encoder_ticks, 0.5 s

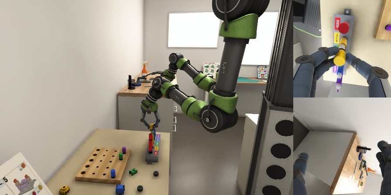R joints 18 3 121 0 -107 0, 569 -374 320, 80 -25 -54, 52 -16 84, 126, tips 0 -75 146, 12 74 147, -12 74 147. L joints -32 -2 107 -26 -82 -132, 441 37 167, -8 -3 -100, 95 30 -9, 8, tips 0 12 145, 12 -14 146, -12 -12 146. Torso joints 755. Base. Camera 73 889 594, 40 -87 -28, -91 -42 0
2247,2078,3424,2050,836,2047,126,0,-75,146,12,74,147,-12,74,147,1679,2030,3266,1753,1117,547,8,0,12,145,12,-14,146,-12,-12,146,755,0,0,2048

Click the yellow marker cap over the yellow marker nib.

2247,2078,3424,2050,836,2047,126,0,-75,146,12,74,147,-12,74,147,1670,2022,3218,1731,1165,579,0,0,-10,134,12,6,137,-12,5,138,755,0,0,2048
